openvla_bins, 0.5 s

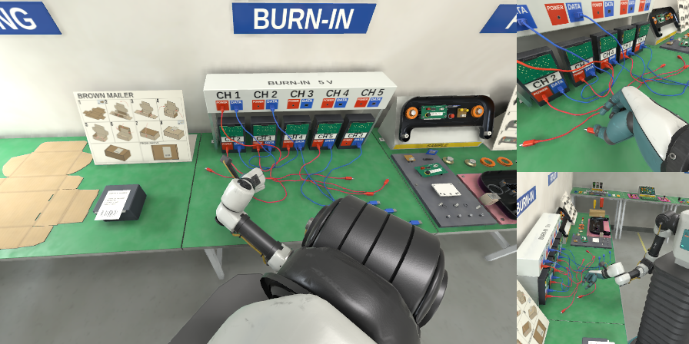R -49 22 785, -38 10 92, 82 -43 38, 11, tips 15 29 124, 15 66 125, 6 44 74, -10 40 66, -22 39 59. Base. Head -49 49. Camera 688, 2 -65 -76

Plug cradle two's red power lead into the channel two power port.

125 143 147 129 123 123 29 128 128 128 128 128 128 128 128 128 128 128 128 128 128 128 128 128 128 128 128
